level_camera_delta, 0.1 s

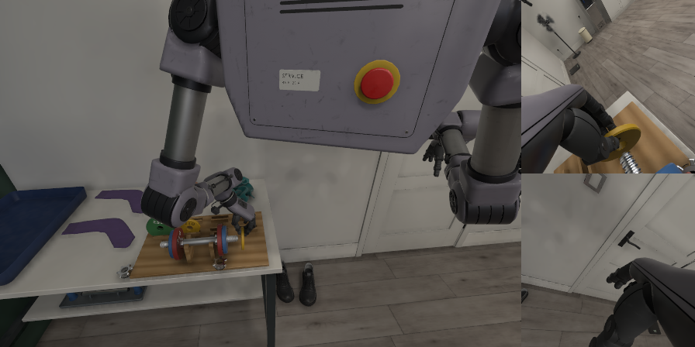R 615 443 785, 0 100 0, 31 0 95, 96, tips 15 -12 123, 26 105 124, 5 106 125, -16 106 122, -40 102 103. L -81 664 693, -12 99 1, -99 -12 2, 5, tips 16 -36 123, 21 -56 126, 5 -55 125, -11 -53 122, -29 -51 109. Base. Camera 1590, -1 51 86, 100 2 0

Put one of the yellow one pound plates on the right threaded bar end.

R500500500 L496498500501499499495t503468485i498523489m500510495r501506497l500500500 B500500500
